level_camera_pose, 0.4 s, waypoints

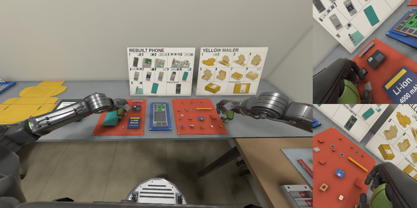R 319 425 315, -1 100 -1, -1 1 100, 11, tips 17 28 107, 18 65 108, 6 43 74, -10 40 66, -21 39 59. L -184 478 378, 0 100 2, -17 2 -98, 13, tips 18 -27 106, 17 -66 108, 6 -44 74, -10 -40 66, -21 -39 60. Base. Camera 487, 0 73 69, 100 0 0
R580606329499600499499501600011t500500500i500500500m500500500r500500500l500500500 L454620344500600502483502402013t500500500i500500500m500500500r500500500l500500500 B500500500

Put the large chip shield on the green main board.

L454623344500600502483502402013i499500500r500501500
